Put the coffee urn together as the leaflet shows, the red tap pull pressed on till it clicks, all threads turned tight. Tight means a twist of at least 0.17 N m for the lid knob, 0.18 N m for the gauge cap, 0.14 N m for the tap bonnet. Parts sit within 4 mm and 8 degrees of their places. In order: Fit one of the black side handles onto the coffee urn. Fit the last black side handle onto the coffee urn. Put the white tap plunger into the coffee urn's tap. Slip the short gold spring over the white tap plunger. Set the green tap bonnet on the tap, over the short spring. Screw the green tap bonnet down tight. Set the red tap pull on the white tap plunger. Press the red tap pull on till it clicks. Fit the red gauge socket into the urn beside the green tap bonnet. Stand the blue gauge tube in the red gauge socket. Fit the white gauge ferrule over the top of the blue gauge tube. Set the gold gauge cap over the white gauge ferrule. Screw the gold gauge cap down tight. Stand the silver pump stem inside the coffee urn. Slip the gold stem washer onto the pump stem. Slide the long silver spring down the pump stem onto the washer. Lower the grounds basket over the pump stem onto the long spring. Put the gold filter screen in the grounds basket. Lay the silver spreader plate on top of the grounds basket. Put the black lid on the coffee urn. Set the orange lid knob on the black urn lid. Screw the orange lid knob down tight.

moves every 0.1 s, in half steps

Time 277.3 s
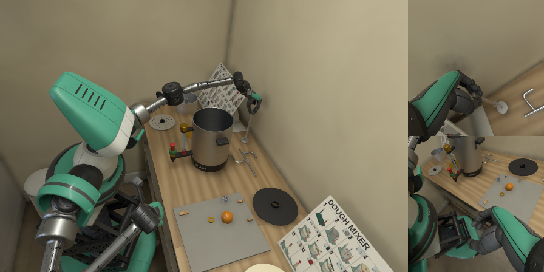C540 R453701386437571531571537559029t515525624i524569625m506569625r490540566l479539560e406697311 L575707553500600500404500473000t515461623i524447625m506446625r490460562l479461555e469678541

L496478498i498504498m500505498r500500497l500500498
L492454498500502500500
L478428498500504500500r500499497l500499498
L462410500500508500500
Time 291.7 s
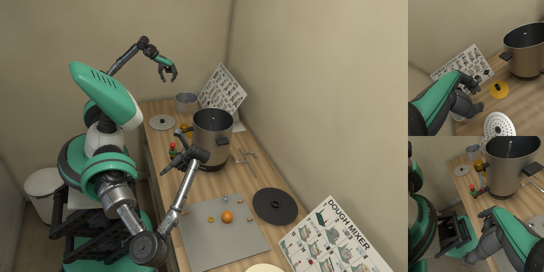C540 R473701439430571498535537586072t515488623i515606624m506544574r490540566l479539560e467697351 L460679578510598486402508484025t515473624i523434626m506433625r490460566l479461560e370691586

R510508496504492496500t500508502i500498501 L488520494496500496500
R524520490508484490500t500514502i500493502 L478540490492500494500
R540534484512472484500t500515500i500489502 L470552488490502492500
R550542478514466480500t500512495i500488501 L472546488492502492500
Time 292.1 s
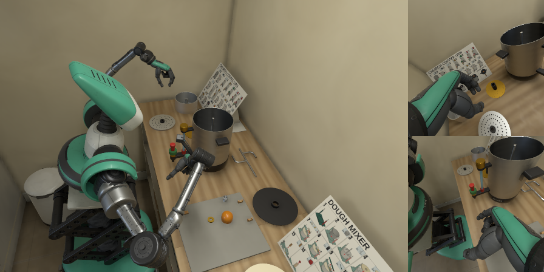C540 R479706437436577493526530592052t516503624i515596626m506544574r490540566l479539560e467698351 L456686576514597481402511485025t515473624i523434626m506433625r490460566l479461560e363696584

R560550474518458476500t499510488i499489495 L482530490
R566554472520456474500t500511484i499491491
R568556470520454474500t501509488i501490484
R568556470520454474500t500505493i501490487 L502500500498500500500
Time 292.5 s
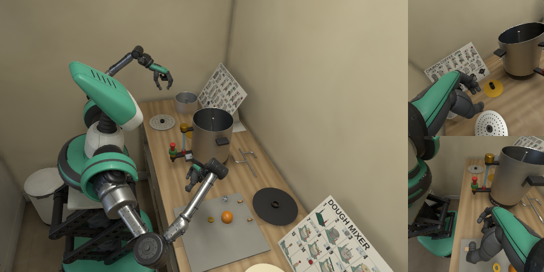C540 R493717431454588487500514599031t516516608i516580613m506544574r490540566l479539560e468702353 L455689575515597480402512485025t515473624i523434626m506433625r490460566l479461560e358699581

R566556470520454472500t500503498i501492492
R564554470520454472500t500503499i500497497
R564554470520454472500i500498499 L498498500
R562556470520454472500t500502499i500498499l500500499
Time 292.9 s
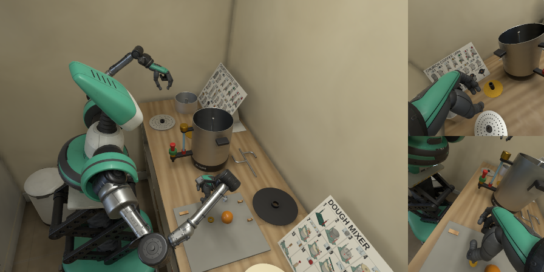C540 R507729425475596489471503596025t516519607i516575607m506544574r490540566l479539560e470706355 L455689575516596479402512484025t515473624i523434626m506433625r490460566l479461560e358699581

R558556472520454472500i500499500l501500500
R552556472518454472500t500501500i500498500
R544562476518456474500t500499500i500500501e502512506
R536568482516462478500t500499500e500512504
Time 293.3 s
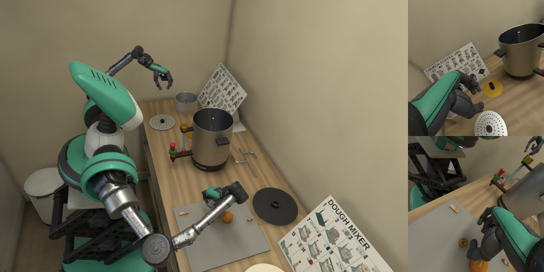C540 R517739421493600496447500585023t516520606i516573608m506544574r490540566l479539560e471710357 L455689575516596479402512484025t515473624i523434626m506433625r490460566l479461560e358699581

R522566488510476486500i500501500
R508558494
R502534498
hold
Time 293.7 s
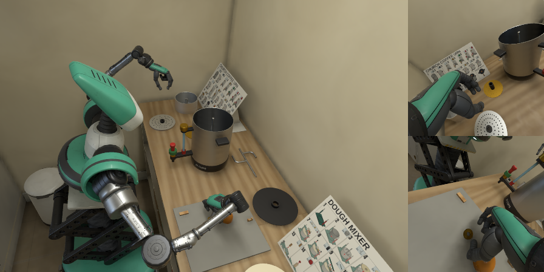C540 R520751419499600500438500579024t516520606i516574608m506544574r490540566l479539560e470713357 L455689575516596479402512484025t515473624i523434626m506433625r490460566l479461560e358699581

hold
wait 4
R500498502
hold
hold
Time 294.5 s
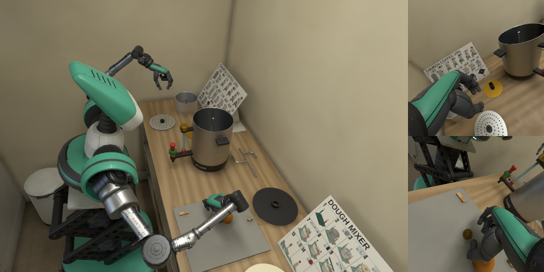C540 R520750420500600500438500579024t516520606i516574608m506544574r490540566l479539560e471713358 L455689575516596479402512484025t515473624i523434626m506433625r490460566l479461560e358699581

hold
R496512494500498498500t501504500i501495500
R492526492
R492540492i501495500
R496544496t500503500i500495500
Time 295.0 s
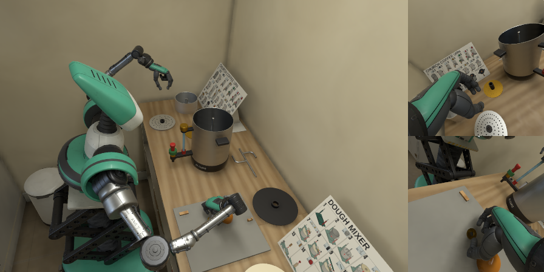C540 R519754419500600500438500578019t517523606i517570608m506544574r490540566l479539560e469713356 L455689575516596479402512484025t515473624i523434626m506433625r490460566l479461560e358699581

R500532498i500495500
Rt500502500i500495500
R500504500t501503500i501496501
Rt500499500i500500501
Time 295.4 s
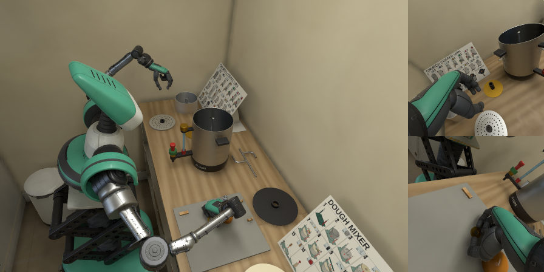C540 R519758419500600500438500578014t517525606i518565607m506543574r490540566l479539560e469714356 L455689575516596479402513484025t515473624i523434626m506433625r490460566l479461560e358699581

Rt500502499i500499499m500500499r500500499l500500499
Rt500503499i500498499m500500497r500500497l500500497
R500504498500500500500t500504499i500497499
Rm500500497r500500497l500500497
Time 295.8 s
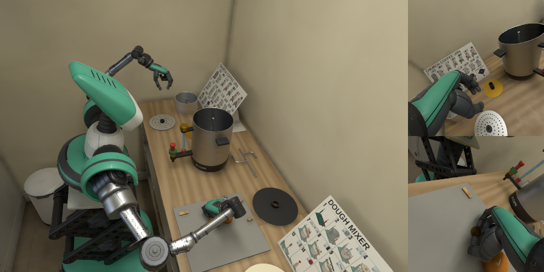C540 R519758418500600500438500578013t517527606i518565607m506543572r490540563l479539557e469714356 L455689575516596479402512484025t515473624i523434626m506433625r490460566l479461560e358699581

R500500500m500500497r500500497
R500494500m500500497l501501498
R500488500m500500497r500500497l501501498
R500480500
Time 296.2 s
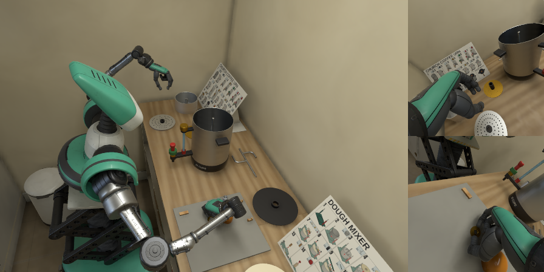C540 R519758418500600500438500578012t517528606i517565607m506544568r491540560l479540554e469714356 L455689575516597479402512484025t515473624i523434626m506433625r490460566l479461560e358699581

R500478500i501495499m500500497r499501498l500501498
R500478500
hold
R500494500m500501499r500501499l500501499
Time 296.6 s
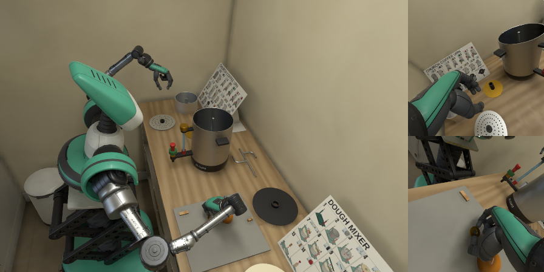C540 R519754418501600500438500578012t517528606i518565608m506544565r490541558l479541553e469713356 L455689575516596479402512484025t515473624i523434626m506433625r490460566l479461560e358699581

hold
hold
R500478502500502500500
R500456506500504500500
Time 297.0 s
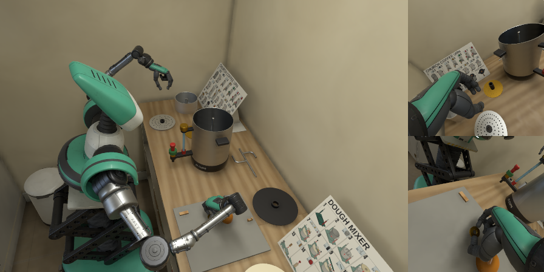C540 R519753419500600500438500578012t517528606i518565608m506544564r490541558l479542552e469713356 L455689575516597479402512484025t515473624i523434626m506433625r490460566l479461560e358699581

R498428524502514500500
R498414544502526502500
R498404562502536502500e516482508
R496402574502540502500e522482514
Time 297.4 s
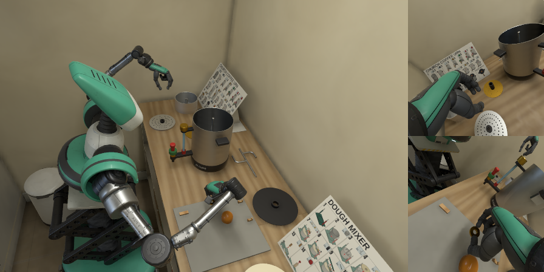C540 R519734428499600501454499589012t517528606i518565608m506545564r490541557l479542552e472710357 L455689575516597479402512484025t515473624i523434626m506433625r490460566l479461560e358699581

R495402580502540502500
R495404584502540504500
R497406586502538504500
R497408588502538502500
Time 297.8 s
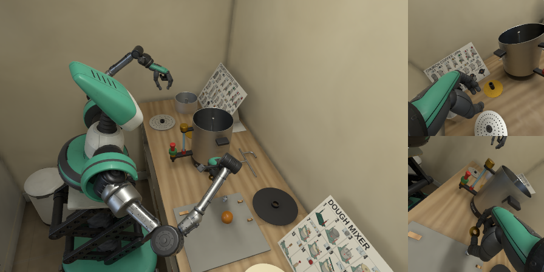C540 R518715445497600503479497598012t517528606i518565608m506545564r490541557l479542552e479707364 L455689575516597479402512484025t515473624i523434626m506433625r490460566l479461560e358700581

R497410590502536500500
R497414592500536500500
R497418596500538502500e546458568
R499422600500538500500e542450574
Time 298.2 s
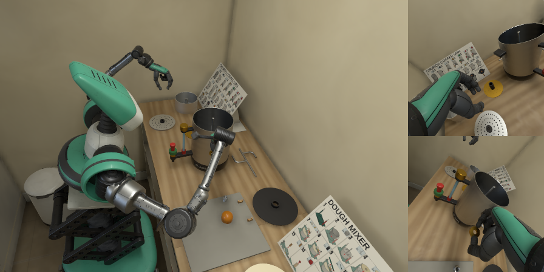C540 R518698464497600503504497600012t517528606i518565608m506545564r490541557l479542552e488701377 L455689575516597479402512484025t515473624i523434626m506433625r490460566l479461560e358700581

R499426604500538500500e537446580
R499434608498540498500
R499446614498542498500
R501454620498544498500
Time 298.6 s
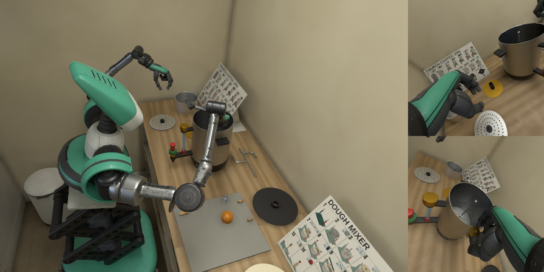C540 R518685486498600502531498595012t517528606i518565608m506545564r490541557l479542552e495690394 L455689575516597479402512484025t515473624i523434626m506433625r490460566l479461560e358700581

R503466622498546498500
R503478622496548496500
R501498614496548496500
R501518600496544496500t499501499i501495497r500501500
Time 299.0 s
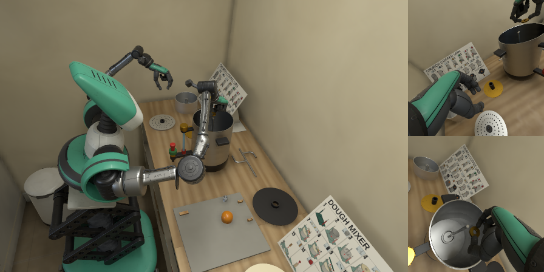C540 R518682509499600500560501580012t517528606i518565608m506545564r490541557l479542552e496680416 L455689575516597479402512484025t515473624i523434626m506433625r490460566l479461560e358700581

R504538564498528496500e492492546
R504548526500512498500
R502536502
hold
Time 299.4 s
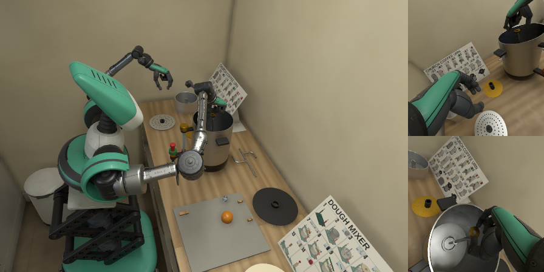C540 R519689515500600500566500575012t517527607i518564607m506545564r490542557l479542552e495680422 L455689575516597479402512484025t515473624i523434626m506433625r490460566l479461560e358700581

hold
hold
R506502490506500508500
R510504482510500514500
